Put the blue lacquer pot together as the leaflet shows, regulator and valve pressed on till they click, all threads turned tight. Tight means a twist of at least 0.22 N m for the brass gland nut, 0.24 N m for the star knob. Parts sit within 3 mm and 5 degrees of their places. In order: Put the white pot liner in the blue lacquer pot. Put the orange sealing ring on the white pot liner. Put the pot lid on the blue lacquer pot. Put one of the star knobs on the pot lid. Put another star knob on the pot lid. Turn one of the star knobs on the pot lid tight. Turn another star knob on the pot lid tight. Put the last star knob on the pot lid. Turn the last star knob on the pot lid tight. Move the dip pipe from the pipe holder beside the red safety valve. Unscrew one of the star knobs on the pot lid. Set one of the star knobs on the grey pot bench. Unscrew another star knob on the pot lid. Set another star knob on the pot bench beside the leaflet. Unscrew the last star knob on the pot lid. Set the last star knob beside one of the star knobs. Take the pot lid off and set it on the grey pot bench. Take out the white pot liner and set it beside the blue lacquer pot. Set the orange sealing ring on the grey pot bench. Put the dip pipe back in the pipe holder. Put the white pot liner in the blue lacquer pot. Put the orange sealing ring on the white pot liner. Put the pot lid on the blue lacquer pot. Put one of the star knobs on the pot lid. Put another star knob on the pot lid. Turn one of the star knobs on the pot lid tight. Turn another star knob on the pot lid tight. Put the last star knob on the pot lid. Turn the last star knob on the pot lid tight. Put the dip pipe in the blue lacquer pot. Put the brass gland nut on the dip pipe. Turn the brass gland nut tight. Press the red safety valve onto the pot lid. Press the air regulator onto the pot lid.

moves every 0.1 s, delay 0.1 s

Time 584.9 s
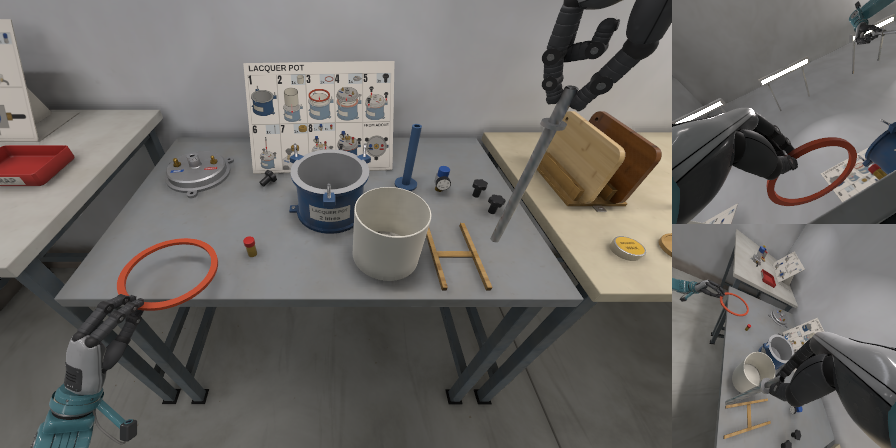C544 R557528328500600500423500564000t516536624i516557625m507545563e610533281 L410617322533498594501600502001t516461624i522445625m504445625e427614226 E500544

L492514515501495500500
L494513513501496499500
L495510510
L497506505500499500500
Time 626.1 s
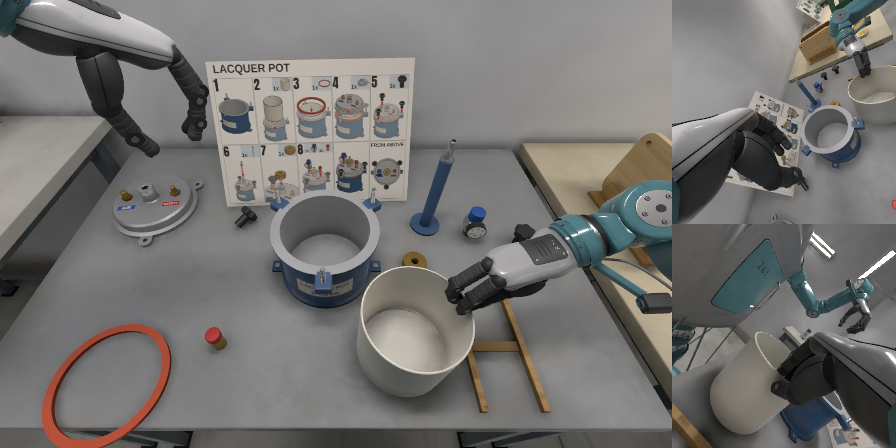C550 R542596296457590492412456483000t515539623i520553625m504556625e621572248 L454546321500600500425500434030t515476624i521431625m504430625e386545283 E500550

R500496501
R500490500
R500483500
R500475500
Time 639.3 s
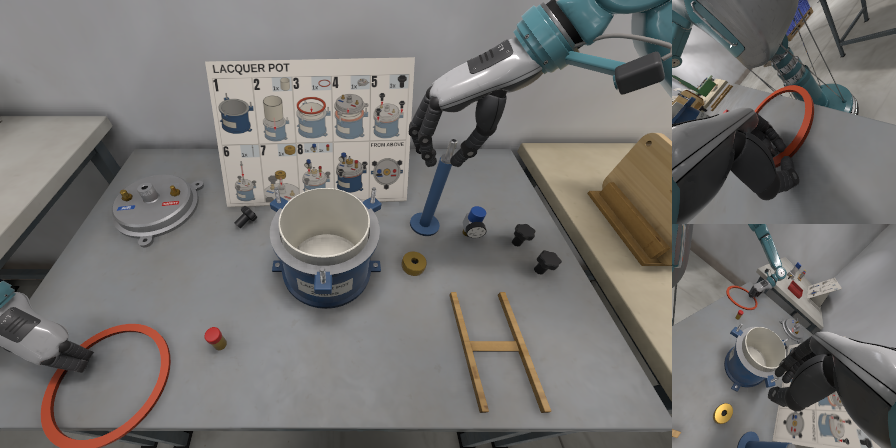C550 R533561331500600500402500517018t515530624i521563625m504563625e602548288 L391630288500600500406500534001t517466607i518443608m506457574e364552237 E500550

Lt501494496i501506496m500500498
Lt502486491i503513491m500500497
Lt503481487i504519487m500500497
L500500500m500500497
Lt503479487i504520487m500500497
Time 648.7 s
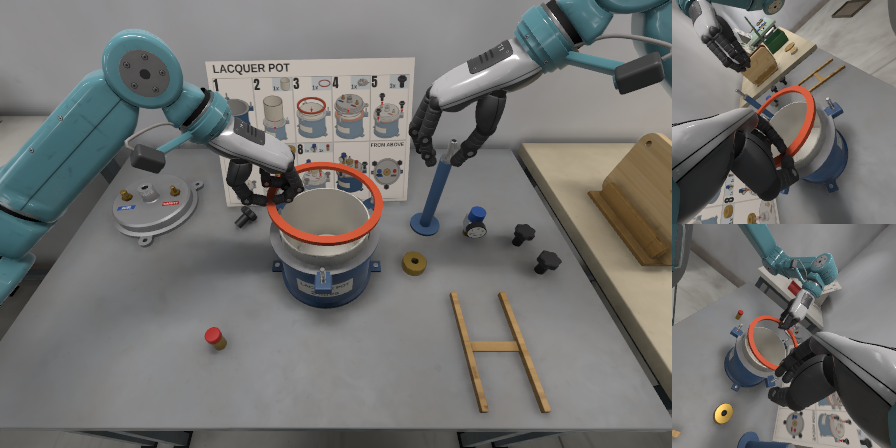C550 R533561331500600500402500517018t515530624i521563625m504563625e603548288 L474582330495600498402495482000t519465607i519444608m506455563e403565289 E500550

L500500498500500502500
L500500498
L500499498501500502500
L501500498
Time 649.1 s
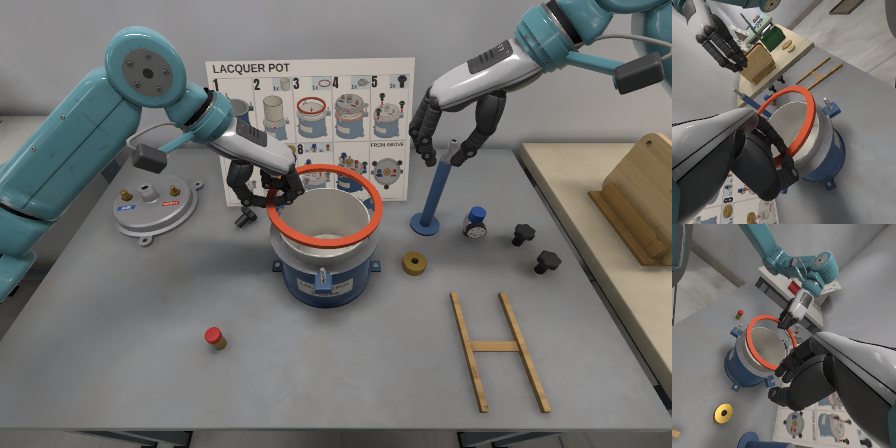C550 R533561331500600500402500517018t515530624i521563625m504563625e603548288 L474582329492600499402492482000t519465607i519444608m506455563e403564290 E500550

L501501498500500501500
L500504499500500501500
L500507499
L500509500
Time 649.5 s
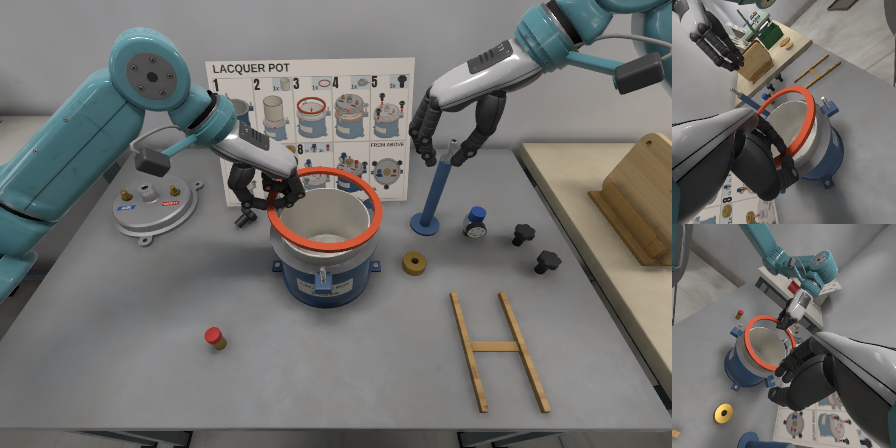C550 R533561331500600500402500517018t515530624i521563625m504563625e602548288 L474584329491600499402491482000t519465607i519444608m506455563e403565289 E500550

L500510500
L500510500
L500510500
L500509500
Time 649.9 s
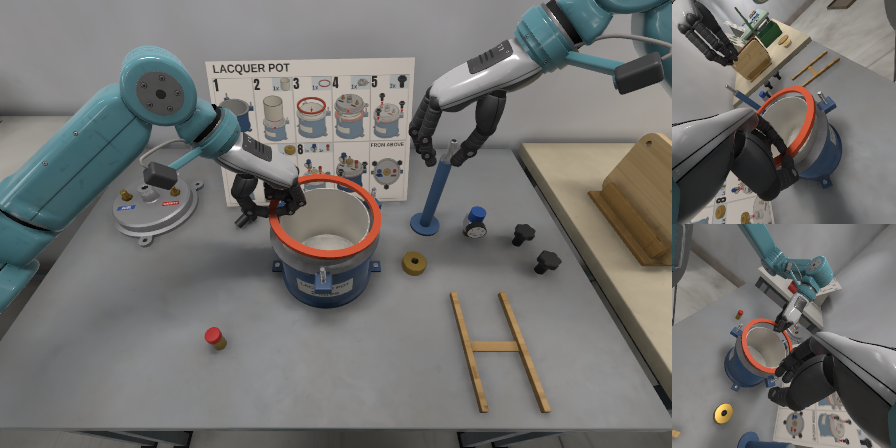C550 R533561331500600500402500517018t515530624i521563625m504563625e602548288 L474589329491600499402491482000t519465607i519444608m506455563e403567288 E500550

L499508500
L498507500
L498506500
L499506501
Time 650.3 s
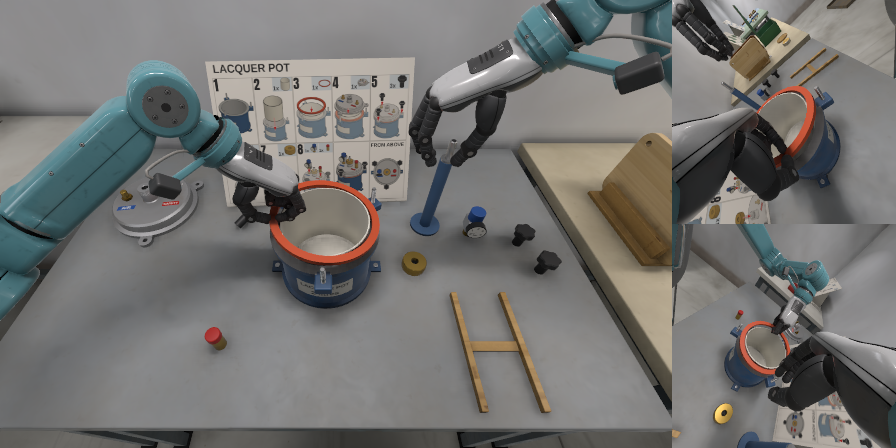C550 R533561331500600500402500517018t515530624i521563625m504563625e603548288 L473591329491600499402491482000t519465607i519444608m506455563e402568287 E500550

L500506501t503480488
L500504501
hold
hold
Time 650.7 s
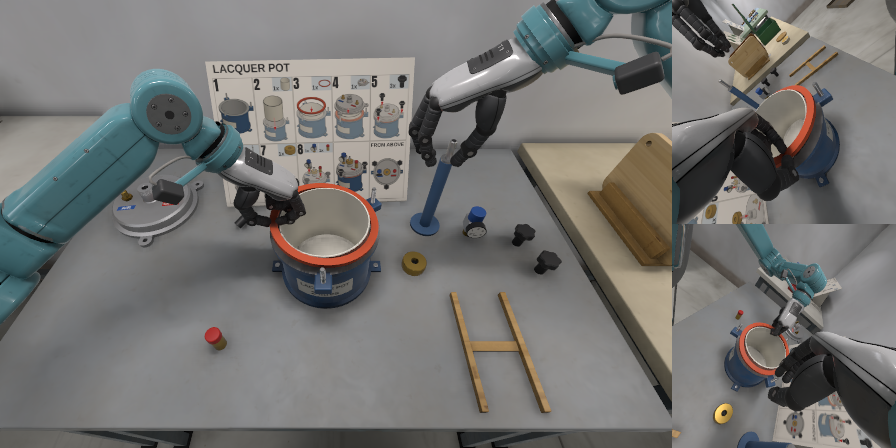C550 R533561331500600500402500517018t515530624i521563625m504563625e602548288 L473593329491600499402491482000t519465607i519444608m506455563e402569287 E500550

L500501500t502484491i504516488
L500502500t500494498i501506497
L500501500t500501500i500499500
L500500500t500501500
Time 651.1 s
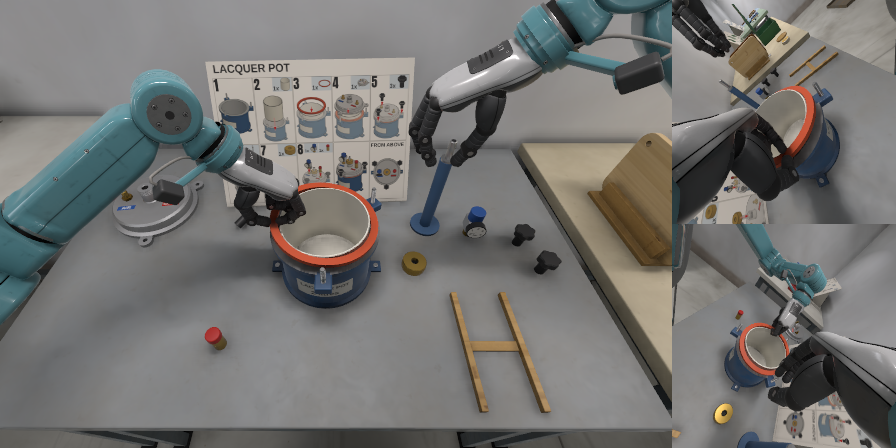C550 R533561331500600500402500517018t515530624i521563625m504563625e603548288 L473593329491600499402491482001t518466607i519444608m506455563e402569287 E500550

L500496500t500502500i500497500
L500490500t501503500i500497500
L500483500t500505500i499493500m500501503
L500480500t499505499i499493500m500500506
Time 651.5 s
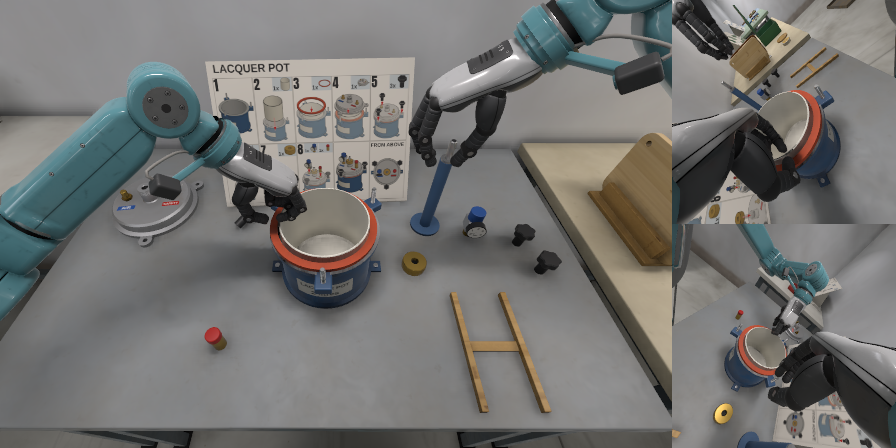C550 R533561331500600500402500517018t515530624i521563625m504563625e603548288 L473589329491600499402491482006t519469607i518440608m506456564e403567288 E500550

L500481500m500500506
L500486500m500500506
L500492500m500501505
Lm500501504
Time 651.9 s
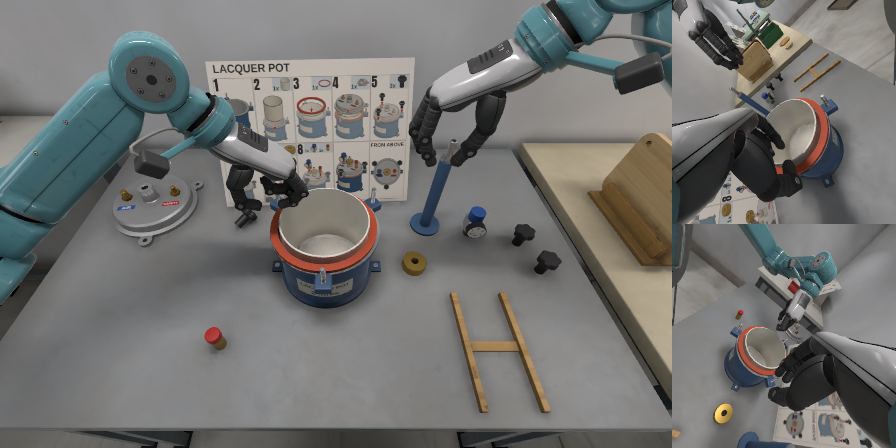C550 R533561331500600500402500517018t515530624i521563625m504563625e602548288 L473583329491600499402491482012t518472606i518435608m506456571e403564289 E500550

Lm500500503
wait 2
Lt500502504i499496506m500500504
Lt500513514i499483515m499499520
Lt499527518i501469517m498478542
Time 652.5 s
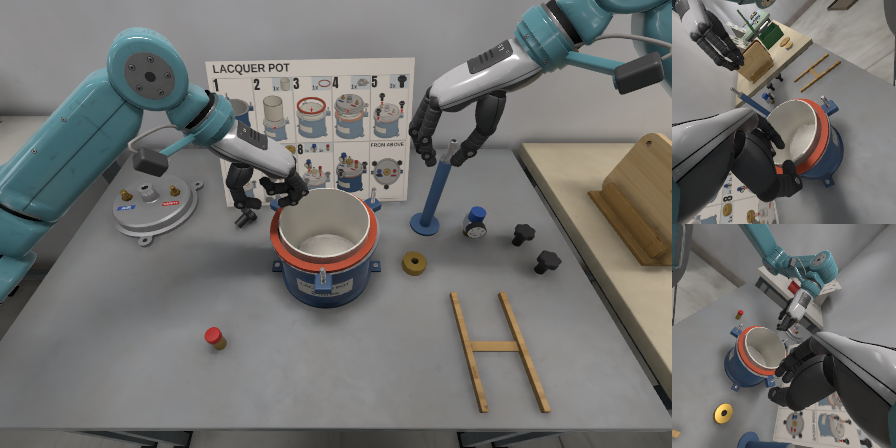C550 R533561331500600500402500517018t515530624i521563625m504563625e603548288 L473583329491600499402491482014t518473608i517432612m506457577e403564289 E500550

Lt500531513i503466509m498445545
Lt500526504i505478501m499446529
Lt498514499m500460509
Lt498508498i502498499m500481500
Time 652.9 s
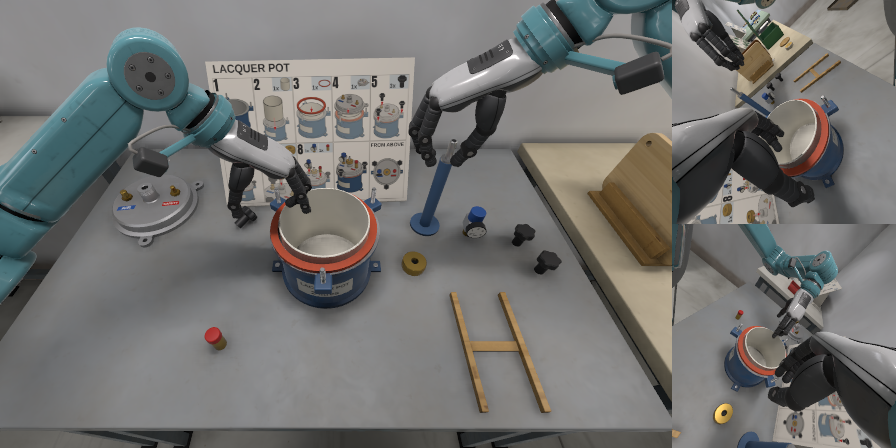C550 R533561331500600500402500517018t515530624i521563625m504563625e602548288 L473583329491600499402491482091t518507624i520395625m504406626e403564289 E500550

Lt498504499
hold
hold
hold
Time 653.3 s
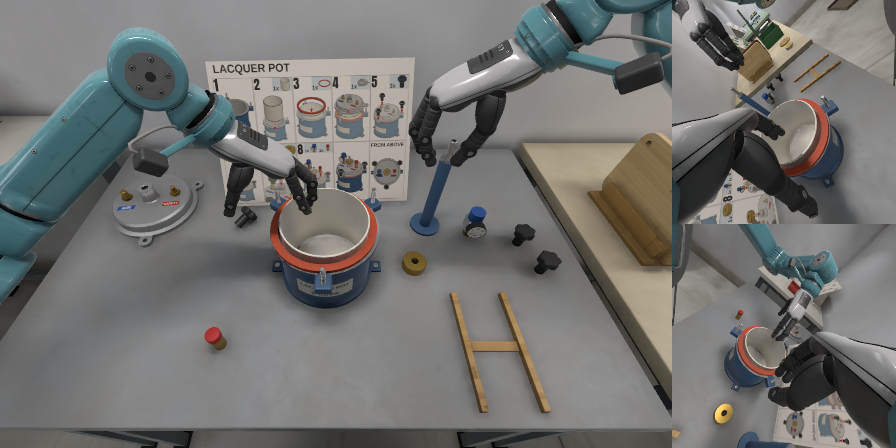C550 R533561331500600500402500517018t515530624i521563625m504563625e603548288 L473583329491600499402491482096t515512623i521399626m504394625e403564289 E500550

hold
L505498496500500499500t500495501i500498499m500501500
L511496492500500497500t500493501i500502500m500505500
L517494486501500495500i500502500
L520494483501500495500i500500499m500505500
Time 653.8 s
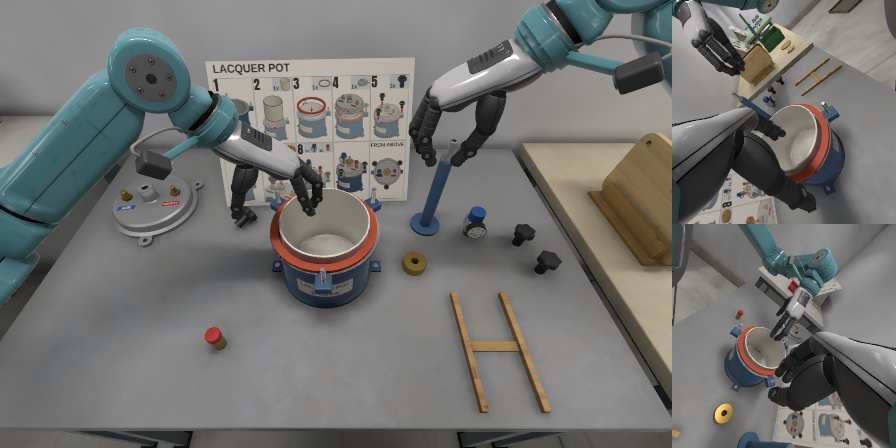C550 R533561331500600500402500517018t515530624i521563625m504563625e602548288 L479581325496600500402496482089t515506624i521404627m504398625e404565289 E500550

L518500485500500495500t500496501i500495499m500501500
L513508490500500496500t500500501i500496498m500502500
L506513495t500501500i500496498
L502513498i500498499
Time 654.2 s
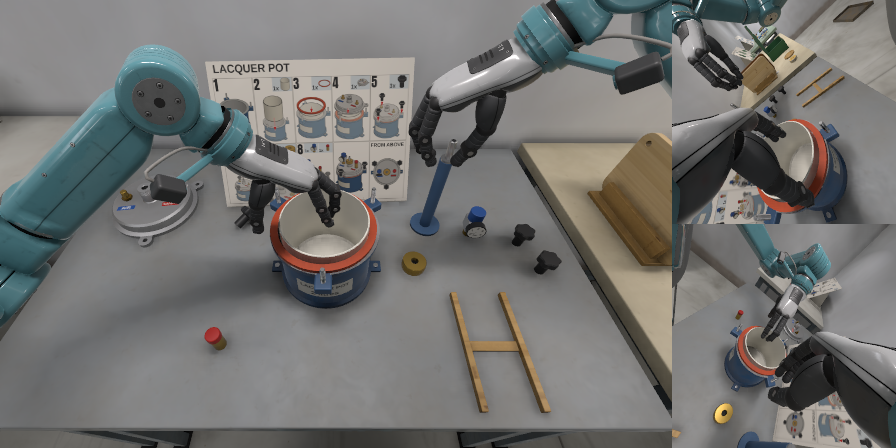C550 R533561331500600500402500517018t515530624i521563625m504563625e603548288 L484584321500600500402500482088t515505625i521404627m504400625e405569288 E500550

L500509500
L500504500
hold
hold
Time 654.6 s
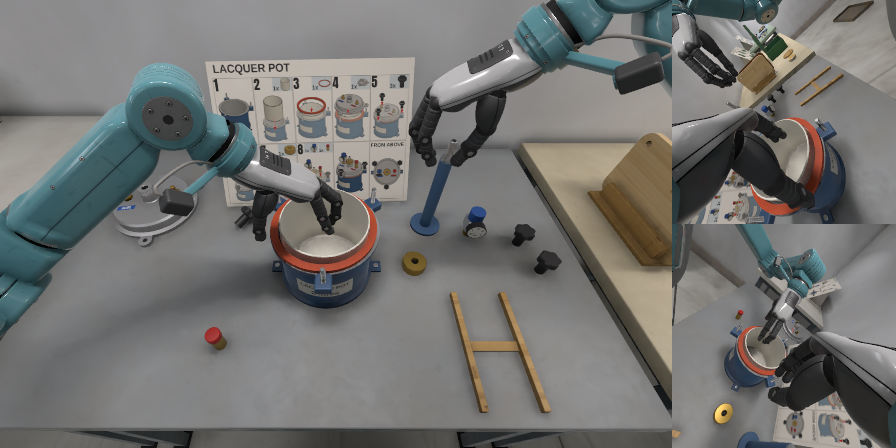C550 R533561331500600500402500517018t515530624i521563625m504563625e602548288 L484586321500600500402500482088t515506624i521405627m504400625e405570287 E500550

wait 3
L500506500
L499512500
L499516500
L500517501
